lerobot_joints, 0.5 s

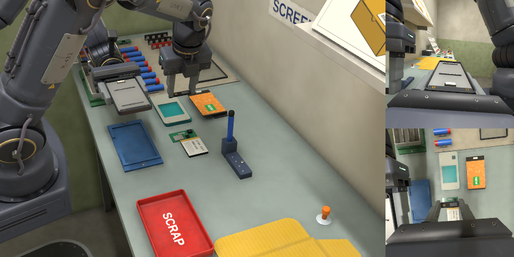R joints 8 24 19 101 -16 56 -60, 463 -151 127, 4 25 -97, 98 -21 -1, 45. L joints -4 52 17 119 85 57 -164, 321 -143 149, -20 -98 0, -98 20 0, 74. Torso joints 498. Base. Camera -14 -908 640, 46 68 -58, 83 -55 1
{"right_j1.pos": 7.9, "right_j2.pos": 24.2, "right_j3.pos": 18.6, "right_j4.pos": 100.5, "right_j5.pos": -16.2, "right_j6.pos": 55.7, "right_j7.pos": -60.1, "right_grip.pos": 41, "left_j1.pos": -3.7, "left_j2.pos": 51.9, "left_j3.pos": 17.2, "left_j4.pos": 118.5, "left_j5.pos": 85.3, "left_j6.pos": 57.3, "left_j7.pos": -163.6, "left_grip.pos": 67, "t1.pos": 498.3, "forward.pos": 0.0, "left.pos": 0.0, "turn_left.pos": 0.0}

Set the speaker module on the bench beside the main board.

{"right_j1.pos": 7.7, "right_j2.pos": 35.6, "right_j3.pos": 14.5, "right_j4.pos": 103.9, "right_j5.pos": -21.8, "right_j6.pos": 40.8, "right_j7.pos": -57.7, "right_grip.pos": 32, "left_j1.pos": -3.7, "left_j2.pos": 52.0, "left_j3.pos": 17.2, "left_j4.pos": 118.6, "left_j5.pos": 85.3, "left_j6.pos": 57.3, "left_j7.pos": -163.7, "left_grip.pos": 58, "t1.pos": 498.3, "forward.pos": -0.1, "left.pos": -0.1, "turn_left.pos": 0.0}
